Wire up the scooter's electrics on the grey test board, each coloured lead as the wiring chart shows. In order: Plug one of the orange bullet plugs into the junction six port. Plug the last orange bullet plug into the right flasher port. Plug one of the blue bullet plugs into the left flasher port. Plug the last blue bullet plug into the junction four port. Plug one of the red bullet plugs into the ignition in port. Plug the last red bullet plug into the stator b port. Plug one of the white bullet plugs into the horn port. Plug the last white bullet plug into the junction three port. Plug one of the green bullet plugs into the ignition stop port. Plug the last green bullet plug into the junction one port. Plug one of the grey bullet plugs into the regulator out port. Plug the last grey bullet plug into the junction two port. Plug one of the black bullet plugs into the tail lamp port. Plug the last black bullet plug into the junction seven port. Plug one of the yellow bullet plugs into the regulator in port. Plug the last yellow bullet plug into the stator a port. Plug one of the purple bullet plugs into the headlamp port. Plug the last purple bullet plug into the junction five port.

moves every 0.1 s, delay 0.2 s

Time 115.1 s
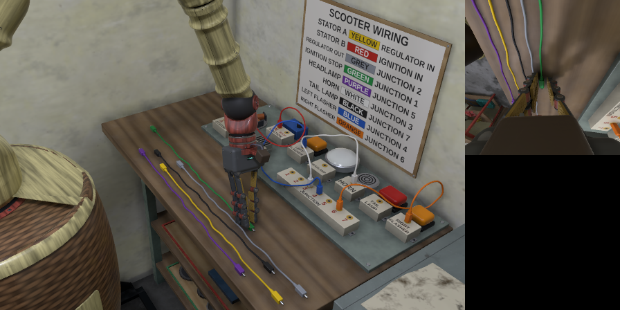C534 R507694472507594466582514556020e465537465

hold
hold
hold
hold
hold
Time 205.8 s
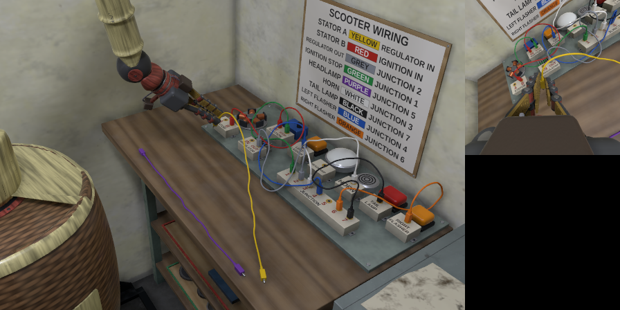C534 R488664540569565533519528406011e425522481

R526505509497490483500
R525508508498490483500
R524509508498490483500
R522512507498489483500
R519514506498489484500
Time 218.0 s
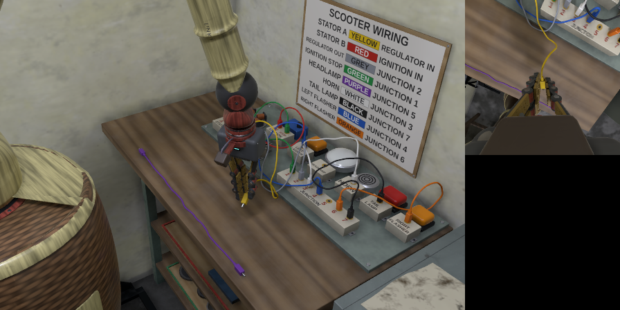C534 R505671475513598516588496453010e458507445

R487486556505501489500
R487489557506502489500
R487491557507503489500
R487491556508503490500
R487492556509503490500
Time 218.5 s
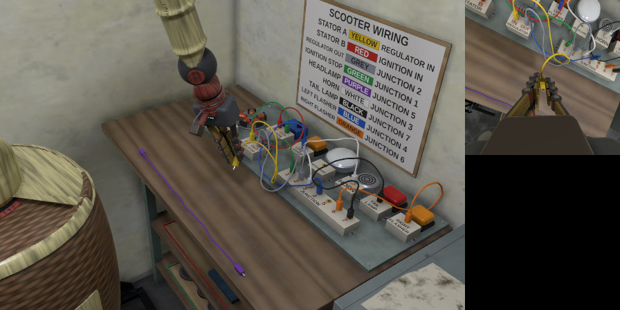C534 R498665504533592523584483449010e442508457

R488494556510504490500
R488496556511505490500
R488497557512506491500
R489499556514506491500
R490500556516506491500
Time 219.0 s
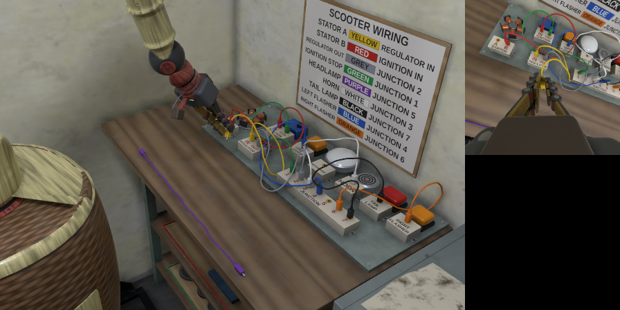C534 R492663532550580532576477439010e431516470

R491502553517506491500
R492503550518506491500
R493506545518506492500
R495507541519506492500
R497509536519505492500
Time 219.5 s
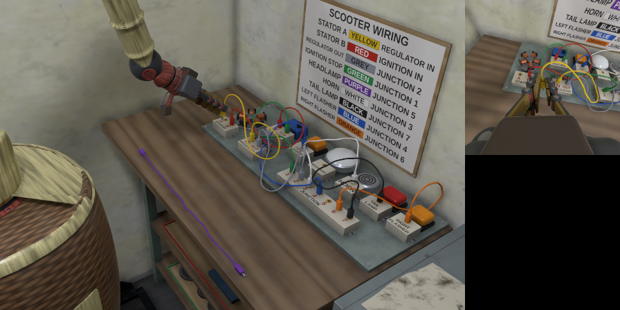C534 R488665560566560544564485425010e422534483

R499511530519505492500
R502512524518505492500
R503513517514504494500
R504511510509502496500
R503505504
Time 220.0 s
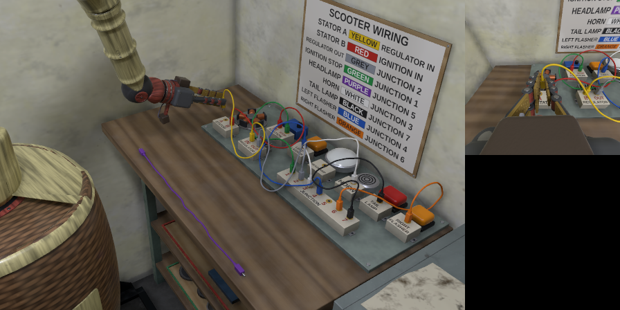C534 R487671577578535551555501416010e418557493

R502501500502500499500
hold
R500499498500500500500
hold
R500498499
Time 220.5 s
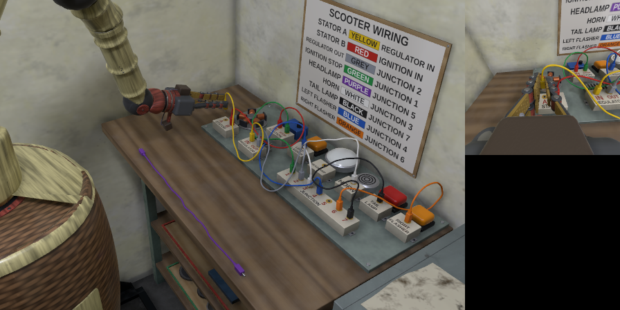C534 R488674579580530552554505416010e418562493

R500499499
R500506499
R500514498499500500500
R500515498
R500510499
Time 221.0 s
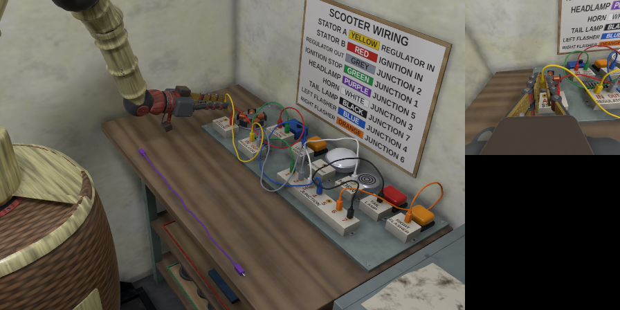C534 R488677579580531552553504416010e419564494

R500506498
R500505498
R499505498
R499509498
R498512498
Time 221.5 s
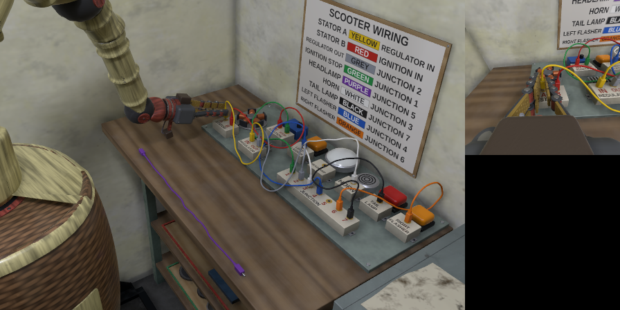C534 R488682579580530552553504415010e419569495

R498514498
R498514498
R499509498499499502500
R499503498e500501493
R500497499e499496492
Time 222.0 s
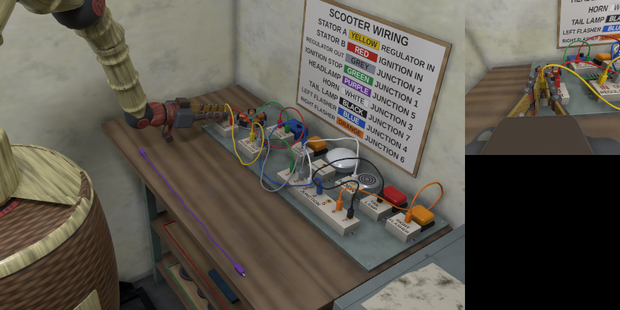C534 R488684579581529552553504415010e419572496

R500496499
hold
R499496498
hold
hold
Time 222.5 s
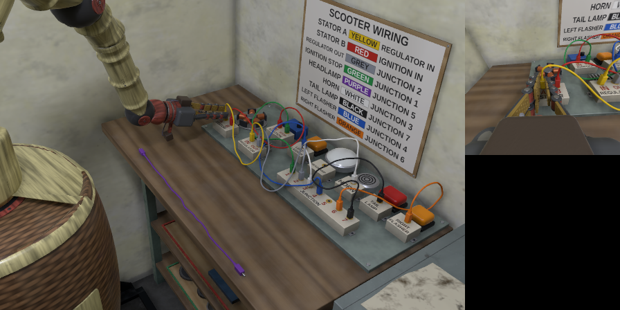C534 R488684579580531552554503416010e418571493

R499498499
R499500499500500500510
hold
hold
hold
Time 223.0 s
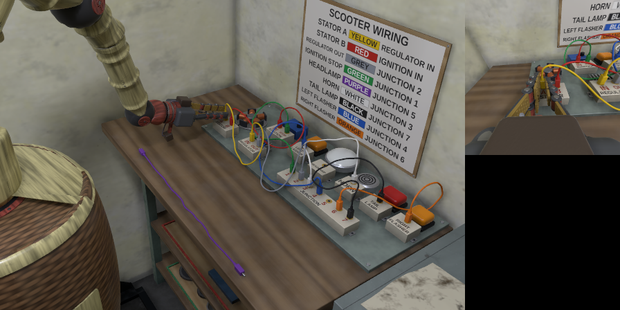C534 R488684579580531552553503416010e418571493

hold
R500499498
R499498497
R489492488497498501500
R477485479494496502500
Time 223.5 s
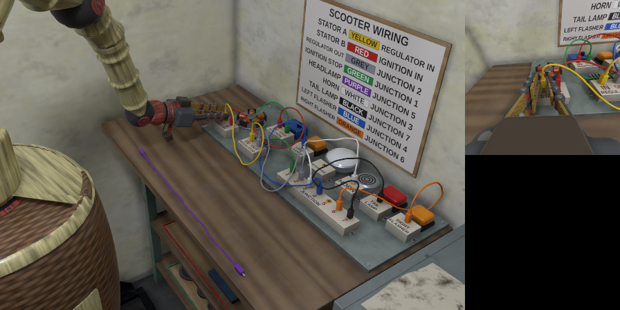C534 R488684579580531552554503416021e418571493

R477480477492492503500
R484482480491489504500
R491485481490486505500
R493486481489484506500
R494485478489484506500
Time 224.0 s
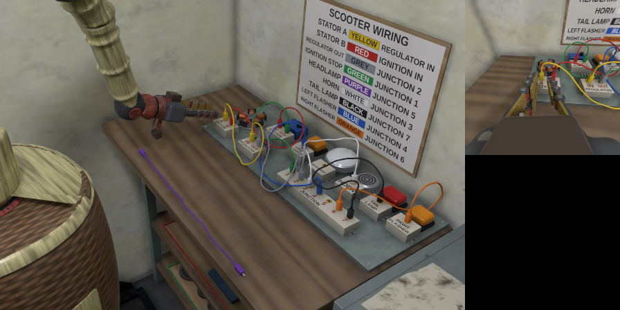C534 R479677569569543558566496425021e418552486

R494484475489484506500
R494484471489484506500
R495483468489484506500
R497484463488485506500
R499484459487486505500
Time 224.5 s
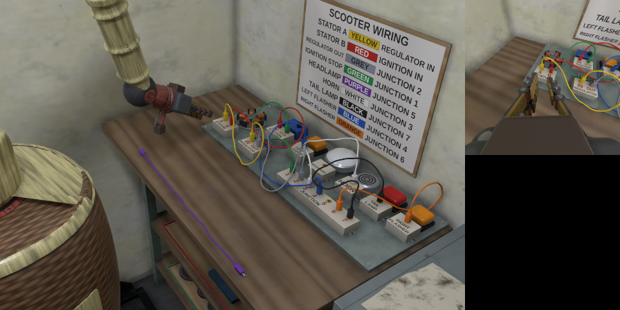C534 R476670556545561565585491449021e425532472

R501487454485486503500
R503489451484487501500
R505492449484487500500
R506494449484488499500
R507497448483489498500
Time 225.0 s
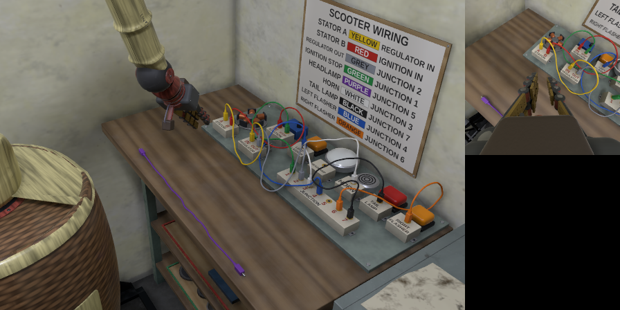C534 R476664533528578556595485474021e430516458

R508498448483490497500
R508501448482490497500
R509503450482490496500
R510505451482490496500
R510506451482490496500
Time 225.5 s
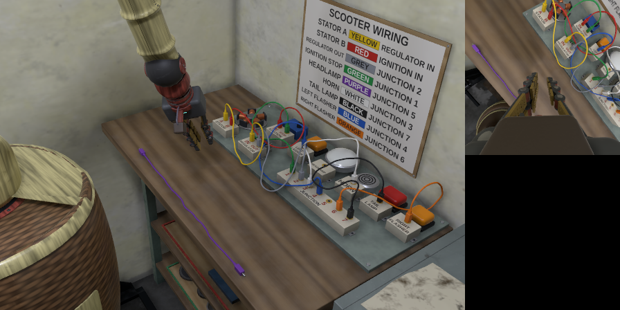C534 R479665507523591535597476499021e434508450

R510507452482490497500
R510508453482491498500
R511510454482490499500
R512511455482490499500
R512512456482490500500
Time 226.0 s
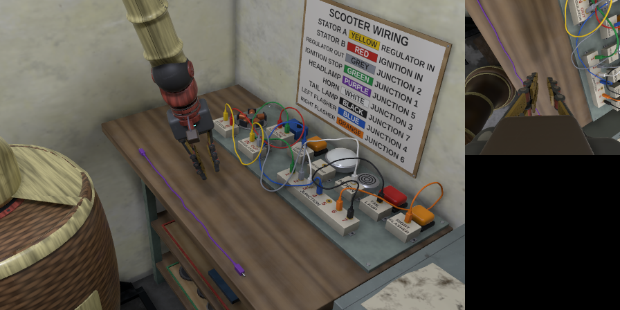C534 R484670483523597510594476524021e437508446

R511512456482490502500
R511513457483490504500
R511515458483491505500
R511517459483491506500
R511516461484491507500
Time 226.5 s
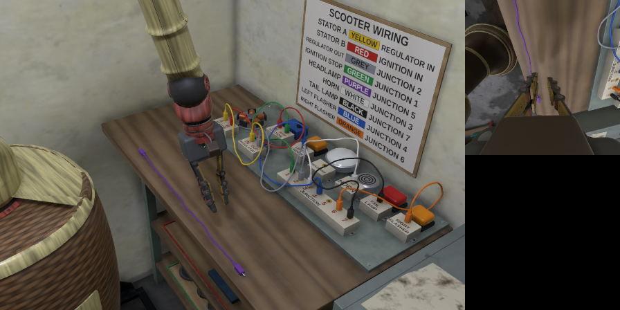C534 R490677461518597485588491546021e448513448

R509514468488495506500
R507511476492499504500
R503506486496500502500
hold
hold
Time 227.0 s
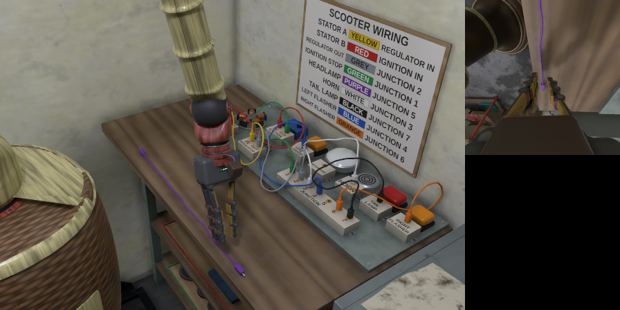C534 R494685447510595469585509553021e459521449

R499499500
R501500498
R508508486499499499500
R515517473499497499500
R513521472
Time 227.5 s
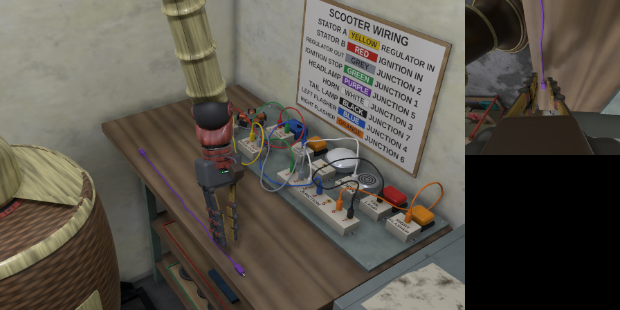C534 R496686445511594468584508553021e460522448

R509518482
R503513492
R499508498
R497504500
R498502500500499500479
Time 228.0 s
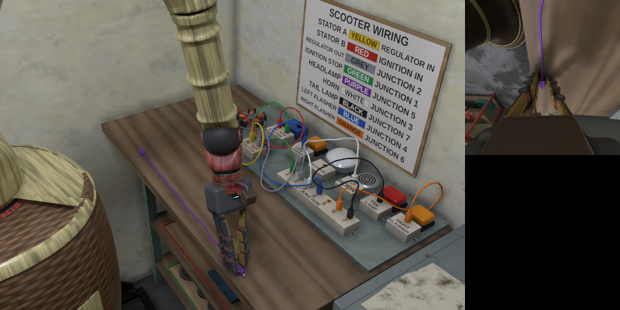C534 R500694436511594468583509555021e465530444

hold
R499503501
hold
hold
R501502502501501498500
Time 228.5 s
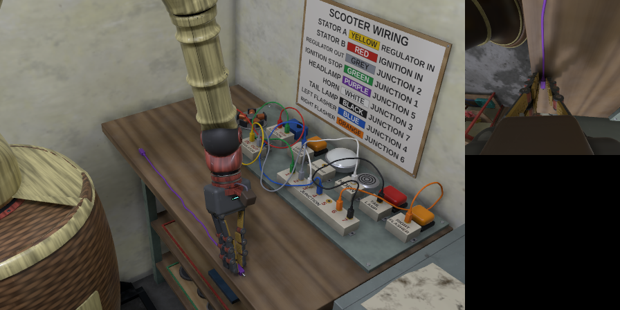C534 R499694436510594467582510556012e466530444

hold
hold
hold
hold
R503492504503502497500
R504481506506504495500
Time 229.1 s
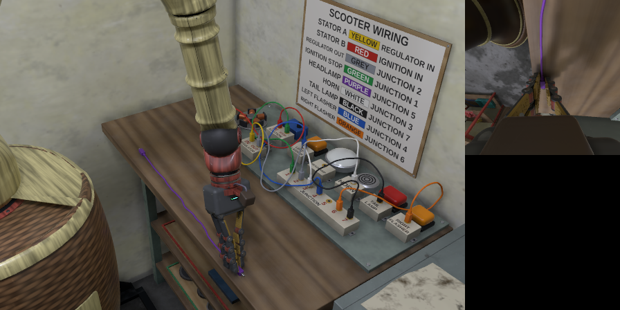C534 R499694436511594467583510555011e466530444

R504474506510508494500
R504472505513511494500
R506473508514513494500
R508475511514513494500
R511476515514513495500
